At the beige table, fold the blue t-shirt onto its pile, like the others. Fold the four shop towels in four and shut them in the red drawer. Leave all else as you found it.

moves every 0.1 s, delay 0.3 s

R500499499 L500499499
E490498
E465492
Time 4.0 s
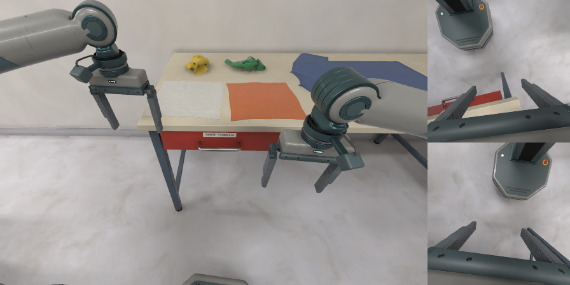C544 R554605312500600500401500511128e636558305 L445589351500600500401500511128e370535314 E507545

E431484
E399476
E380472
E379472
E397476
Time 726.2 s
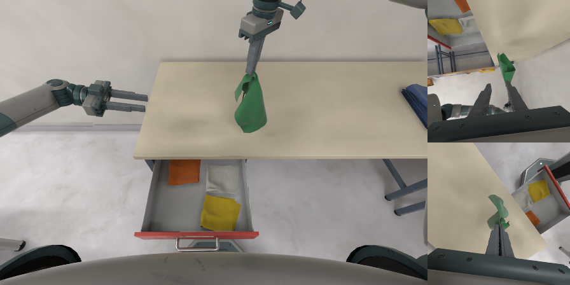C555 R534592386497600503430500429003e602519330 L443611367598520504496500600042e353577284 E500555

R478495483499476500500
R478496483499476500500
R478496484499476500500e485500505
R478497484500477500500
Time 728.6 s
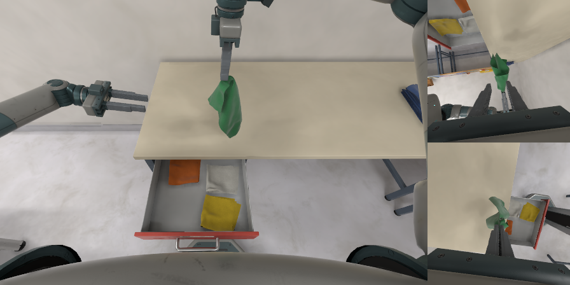C555 R511588372497600499500499400002e590519334 L443611367598520504496500600042e353577284 E500555

hold
hold
hold
hold
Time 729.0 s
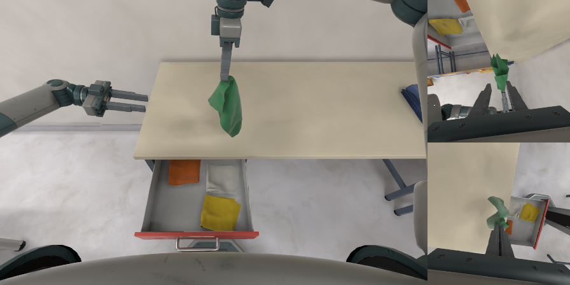C555 R511588372497600499500499400002e590519334 L443611367598520504496500600042e353577284 E500555

hold
hold
hold
hold
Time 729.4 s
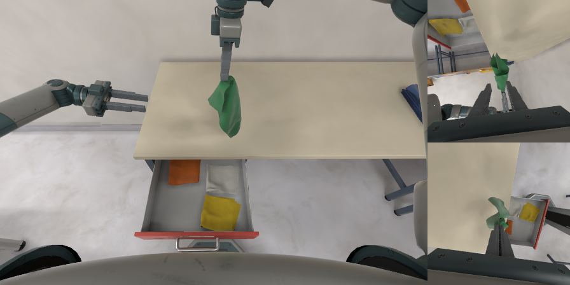C555 R511588372497600499500499400002e590519333 L443611367598520504496500600042e353577284 E500555

hold
hold
hold
hold
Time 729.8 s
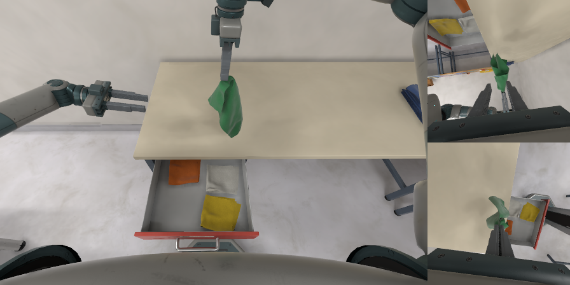C555 R511588372497600499500499400002e590519333 L443611367598520504496500600042e353577284 E500555

hold
hold
hold
R502498498501498500500
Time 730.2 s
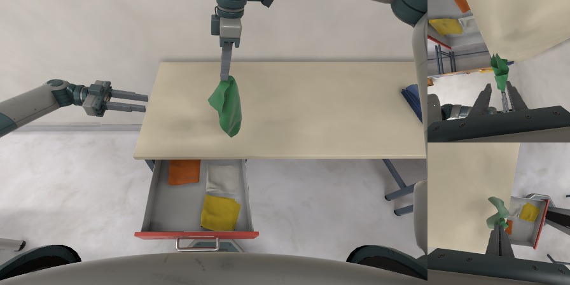C555 R511588372497600499500499400002e590519333 L443611367598520504496500600042e353577284 E500555

R502498498501496500500 L502500499e503507502
R502496498501492500500 L502501499500500499500e504510502
R502495498500489500500 L503502499e505513502
R502494498500485500500 L503502500500500498500e506514502
R502493498500483500500 L504503499500500497497e506515502
R502493497500481500500 L504504499500500497500e507516502
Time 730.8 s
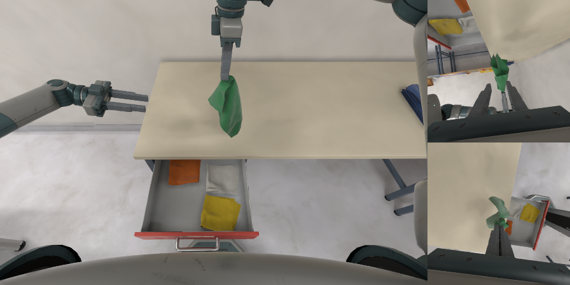C555 R512588372497600500503500400002e590519333 L443611367598520504496500600042e353578284 E500555

R502493497500480500500 L504504499500500497500e507516502
R502493497500479500500 L505504500500500497500e508517502
R503493497501479499500 L505505500500500497500e508517503
R503492497501479500500 L506504500500500497500e508516503
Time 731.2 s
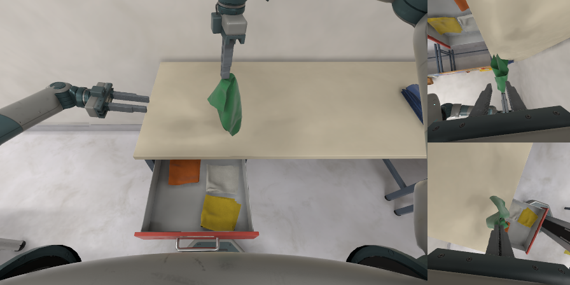C555 R512586372497600499520500402002e590519333 L444612367598518504496500600039e355582284 E500555

R503492497501480500500 L506505500500500497500e509517503
R503492497500480500500 L507504500500500497500e509517502
R503493497500480499500 L507505500500500497500e509516502
R502493497500479499500 L507505500500500497500e510517502
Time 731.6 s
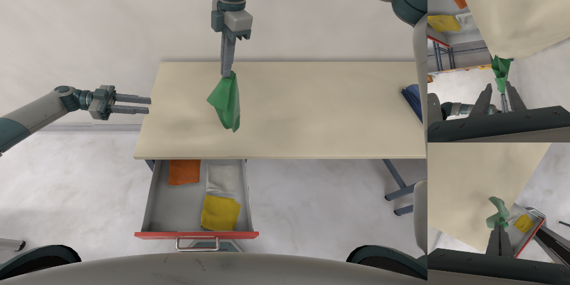C555 R512584371497600499541500409002e590519333 L445614367599515504496500600039e356587284 E500555

R502493497500479500500 L507505500501500497497e510518502
R502493497501479500500 L507505500501500496497e511519502
R503493497501480500500 L508504499e511518502
R503493497501480500500 L508504499500500496500e511518502
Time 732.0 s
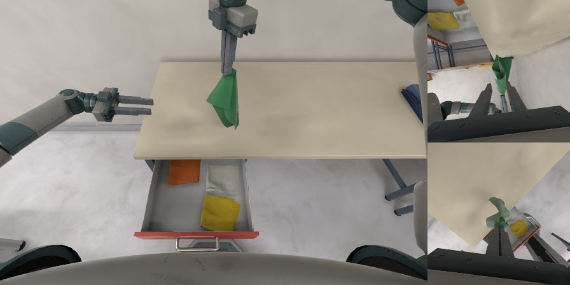C555 R513582371498600499560500420002e590519333 L447616368599511504496500600039e358591284 E500555

R503492497500480500500 L508504499500500497500e511518502
R503493497500479500500 L508506499500500497500e512518502
R503493497500479500500 L508505500500500497500e513518503
R503493496500479500500 L508505500500500496500e513518503
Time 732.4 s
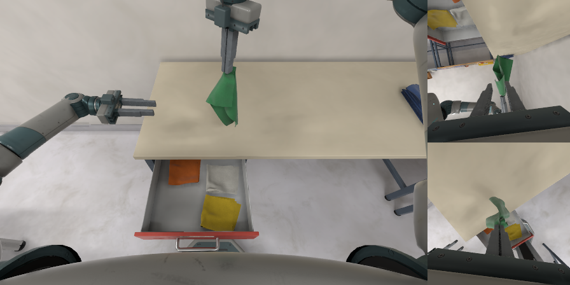C555 R513580370499600499576500434002e591519333 L449618368600508504496500600036e361597284 E500555

R503493496501480500500 L509505500500500496500e514518503
R503493496501480500500 L510505500500500496500e514518503
R503493497501480500500 L510505500500500496497e515519503
R503493497500479500500 L511505500e516519503
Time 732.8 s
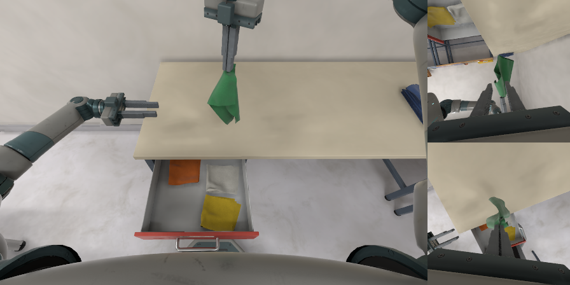C555 R514579369499600499588500453002e591519333 L451620368600504504496500600036e364602284 E500555

R504493497500479500500 L511505500500500497500e516519503
R504493496500479500500 L511505500500501496500e517518503
R504493496501480500500 L511505499500501496500e518518504
R503493496501480500500 L512505499500501496500e518518504
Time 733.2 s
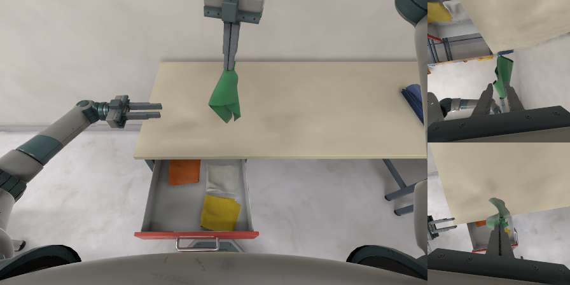C555 R514577369499600499596501473002e591519333 L453621369600500504496500600033e368607284 E500555

R503493496501480500500 L513505500500500496500e519518503
R503494496500479500500 L514506500500500496500e519518503
R504494496500479500500 L514506500500500496500e520518503
R504494496500479500500 L514505500501501496500e521518504
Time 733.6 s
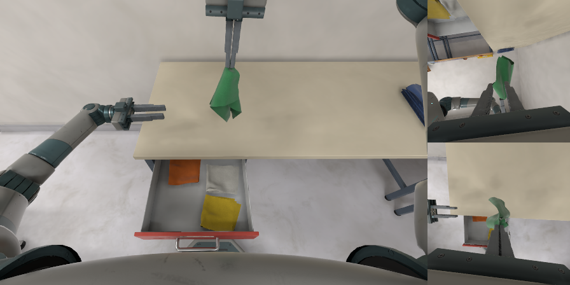C555 R515575368499600499600501494002e592519333 L456623369600496503497501600033e372613284 E500555

R504493496500480500500 L514505500501501496500e522517504
R504493496501480500500 L515506499500501496500e522517504
R504493496501480500500 L515505499500501496497e522516504
R504494496501479500500 L516506499500501496500
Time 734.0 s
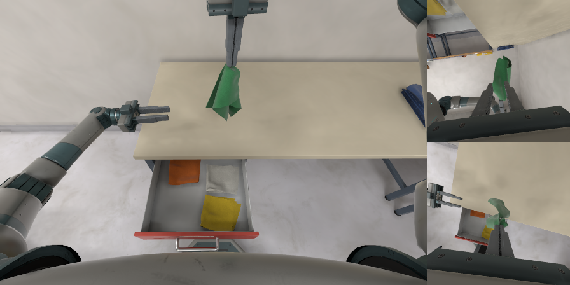C555 R516573367500600499599501516002e593519333 L460625369600492502498501600033e377618284 E500555

R504494496500479500500 L516505500500501496500
R504494496500481500500 L515505500
R503495496500484500500 L513504500500500497500
R503496497500487500500 L510503499
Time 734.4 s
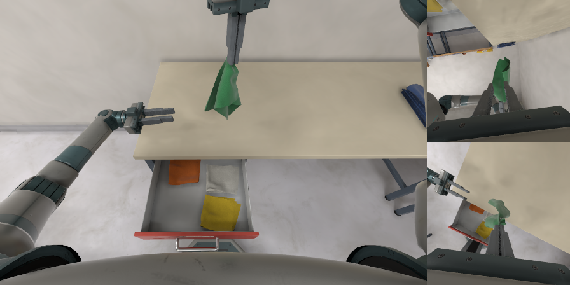C555 R516571367500600500593500537002e593519333 L464627369599487501499500600030e383623285 E500555

R502497497500490500500 L508502499500500498500
L505501499
hold
hold
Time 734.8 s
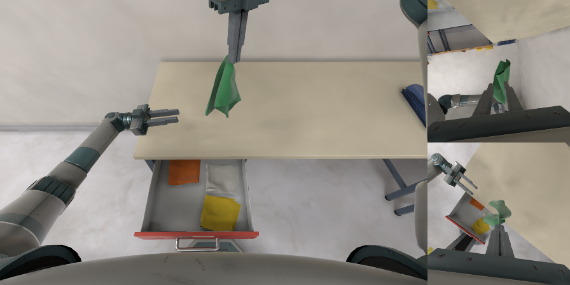C555 R517570366500600500585500553002e594520333 L468629370599484501499500600030e387626286 E500555

L501499499
hold
hold
hold
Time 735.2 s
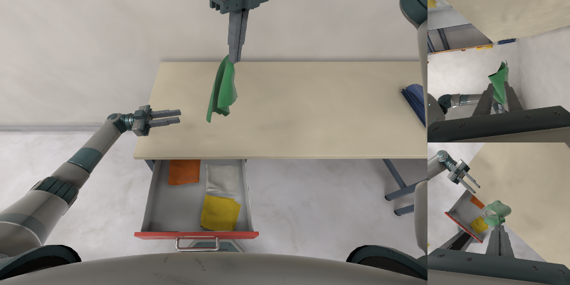C555 R517570366500600500582500558002e594520333 L469630370599483501499501600030e389626286 E500555

hold
hold
hold
hold
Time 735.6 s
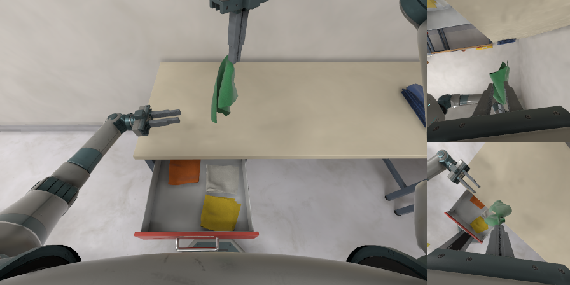C555 R517570366500600500582500558002e594520333 L470630370599483501499501600030e389626286 E500555

hold
hold
hold
hold
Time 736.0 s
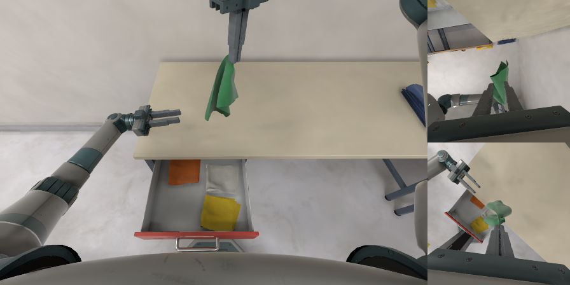C555 R517570366500600500582500558002e594520333 L470630370599483501499501600030e389626286 E500555

hold
hold
hold
hold
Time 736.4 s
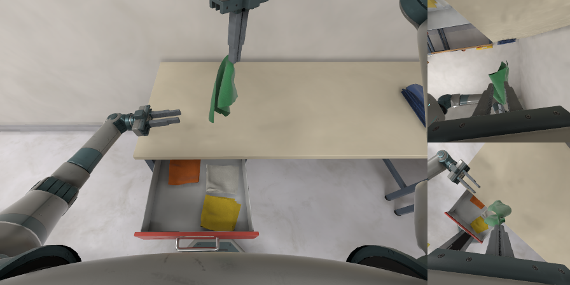C555 R517570366500600500582500558002e594520333 L469630370599483501499501600030e389626286 E500555

hold
hold
hold
hold
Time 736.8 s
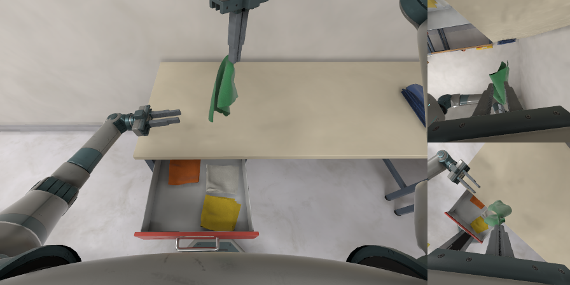C555 R517570366500600500582500558002e594520333 L469630370599483501499501600030e389626286 E500555

hold
hold
hold
hold
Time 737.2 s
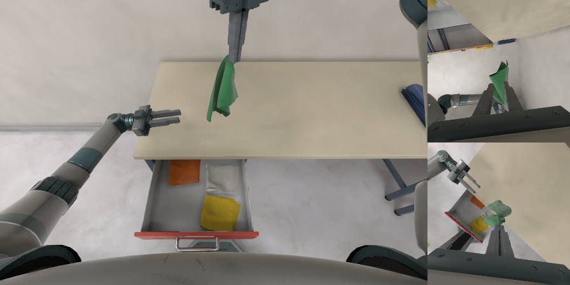C555 R517570366500600500582500558002e594520333 L469630370599483501499501600030e389626286 E500555

hold
hold
R501499498501501500500
R501499498501503500500e500497499 L502499498
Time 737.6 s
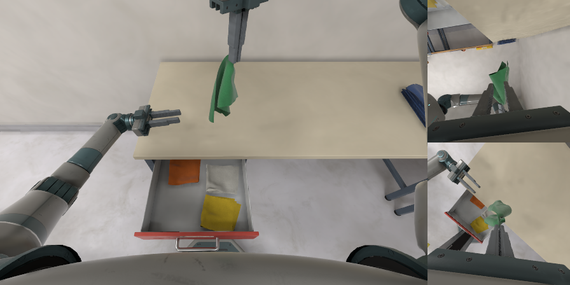C555 R517570366500600500582500558002e594520333 L469630370599483501499501600030e389626286 E500555

R500499498500506500500 L503499498501498500500
R500499497500509500500 L504499497501497500500
R499499497500512500500 L505499497500496500500
R499499496500514500500 L506498496500496500500
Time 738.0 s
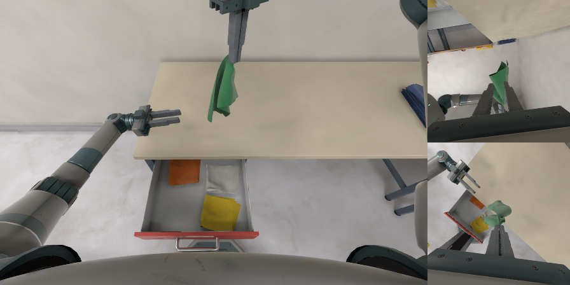C555 R517570366500600500582500557002e594520333 L470630370599483501499501600030e389626286 E500555

R498499496500515500500 L506499496500495500500
R498499496500516500500 L506499496500495500500
R498499496500516500500 L506499496500495500500
R498499496500516500500 L507499496500495500503
